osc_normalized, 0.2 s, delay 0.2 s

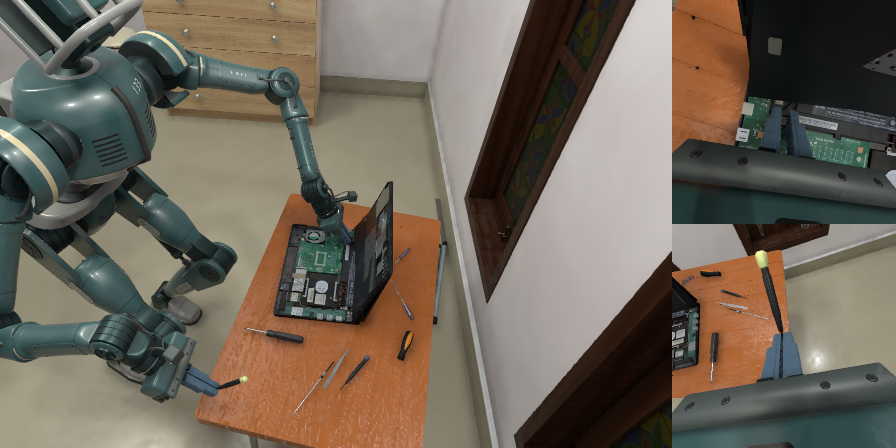R 500 -334 210, 68 18 -71, 25 -97 0, 1. L 549 302 29, 48 15 -87, 29 -96 0, 9. Base. Camera 828 -630 1069, -23 67 -71, 93 37 5

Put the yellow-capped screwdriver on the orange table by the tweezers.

[0.000, 0.000, 0.000, 0.000, 0.000, 0.000, 1.00, 0.000, 0.000, 0.000, 0.000, 0.000, 0.000, 0.56, 0.000, 0.000, 0.000]
